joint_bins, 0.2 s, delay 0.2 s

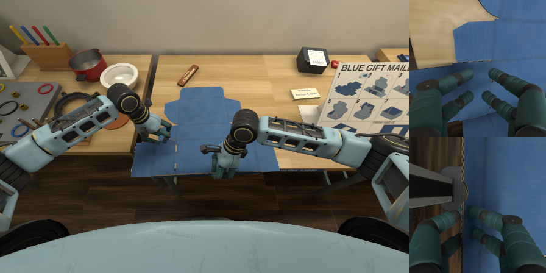R joints 50 39 -80 116 70 -78 69, 310 -50 55, -20 24 -95, 98 8 -19, 0, tips 18 -17 129, 19 -5 124, -19 -3 126, -19 -15 129. L joints 41 47 -59 103 68 -79 137, 440 161 58, -1 -25 -97, 3 -97 25, 19, tips 18 22 129, 19 -13 126, -19 -13 126, -19 14 127. Torso joints 769. Base. Head 0 60. Camera 119 0 632, 49 0 -87, -1 -100 0

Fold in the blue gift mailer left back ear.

128 128 129 129 128 127 128 0 128 131 126 128 125 125 128 125 124 128 132 124 128 128 129 126 131 128 125 105 128 128 128 128 128 128 128 128 128 128 128 128 128 128 128 128 128 128
